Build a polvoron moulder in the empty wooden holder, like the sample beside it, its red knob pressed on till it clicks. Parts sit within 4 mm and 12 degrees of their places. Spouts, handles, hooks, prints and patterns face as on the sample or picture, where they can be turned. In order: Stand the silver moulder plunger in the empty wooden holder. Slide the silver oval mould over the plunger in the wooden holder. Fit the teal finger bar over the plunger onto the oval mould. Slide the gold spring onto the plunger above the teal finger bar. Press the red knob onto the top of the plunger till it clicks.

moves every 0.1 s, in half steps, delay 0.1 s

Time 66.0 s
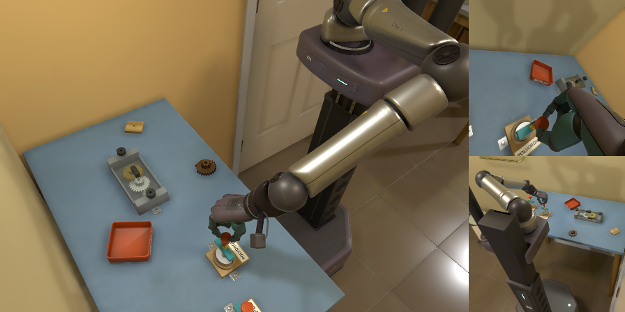C549 R508694357501600499405501530011t516528624i516563625m506545563r490543556l478542551e599589381

R500520502t505540481i507463480
R502522502t505540480i507461479
R502528504r500501499l500501500
R502532504t504539481i508461478l500501499
R502532504
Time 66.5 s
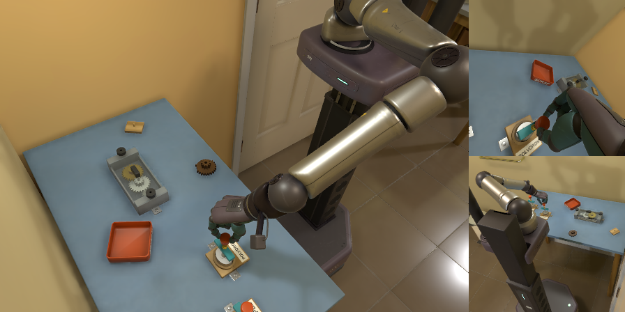C549 R507695357500600499405500530009t516530624i515563625m507545563r490543557l478541552e599590380

R502528504
R502520504
R502512504
R502504504
R502500504
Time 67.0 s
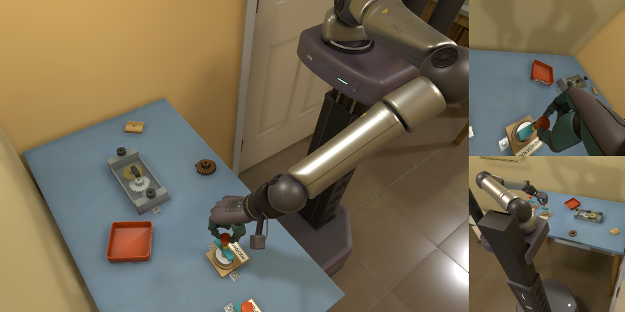C549 R507695357500600499405500530010t515529624i516563625m507545563r490543556l478542551e599590380

R502498504
hold
hold
Rt504531488i506469486
Rt501511497i502489497
Rt500499500i500501500
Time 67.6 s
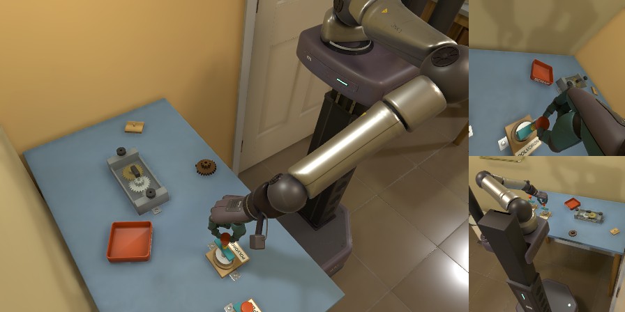C549 R507695357500600499405501530010t515529624i515562625m507545563r490543556l478542551e599589380

Rt500497500i500503500
Rt500496500i500505500
Rt500490500i500511500m500500502r500498504l500498504
Rt500492500i500510500m500498507r500499503l500499503
Rt500496500i499505500m500499509r500498507l501498506
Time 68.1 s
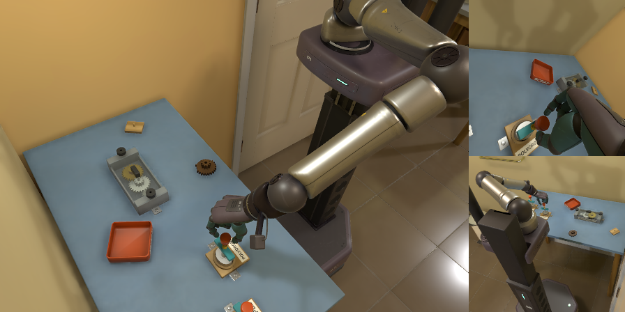C549 R508695357501600499405501530023t515521624i516572625m507545564r490542558l478541553e599589380

Rm500499507r500500504l500500503
Ri500499500m500501504r500500504l500500503
R500496502m500500502r500500502l500500502
R500480502r500500502
R502460504m500500501
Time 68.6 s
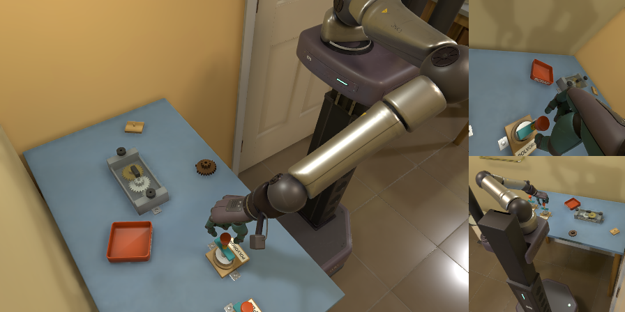C549 R507695357501600499405501530025t515519624i515574625m507544573r490541564l478540557e599589380

R505442511r500499501l501500501
R512432520r500499501
R520426535l501499501
R529424544r500500501
R530434548
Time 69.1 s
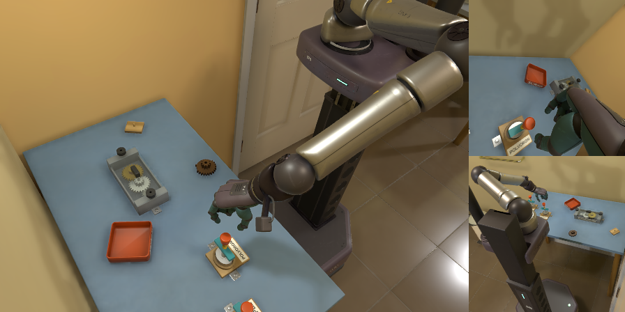C549 R510682360501600499405501530025t515519624i515574625m507543574r490540565l479539559e602579383

R527450540
R515472526
hold
hold
hold
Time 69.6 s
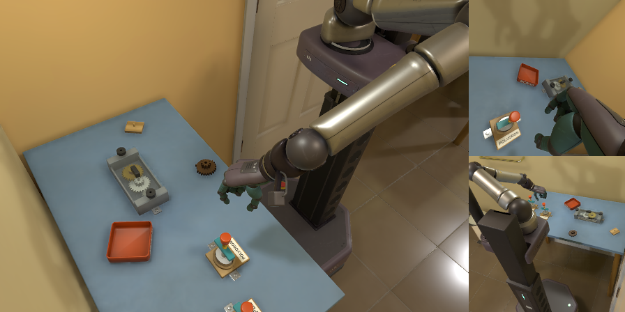C549 R514674366501600499405501530025t515519624i515574625m507543574r490540566l479539559e607570387

R502498502
hold
hold
hold
hold
hold
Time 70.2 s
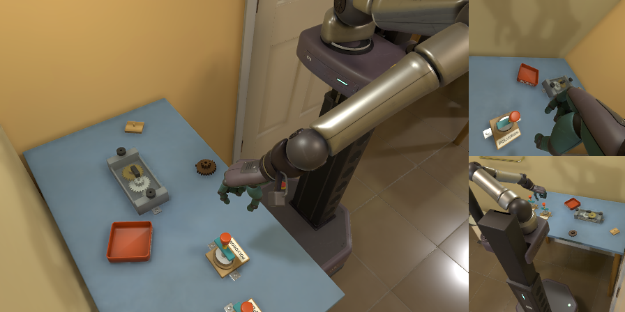C549 R514674366501600499405501530025t515519624i515574625m507543574r490540566l479539559e608570387

hold
hold
hold
hold
hold
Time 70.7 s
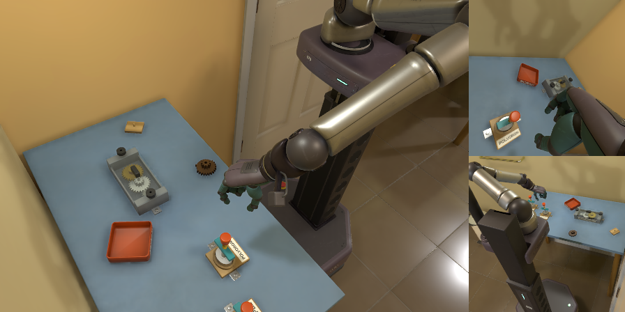C549 R514674366501600499405501530025t515519624i515574625m507543574r490540566l479539559e608570387

done
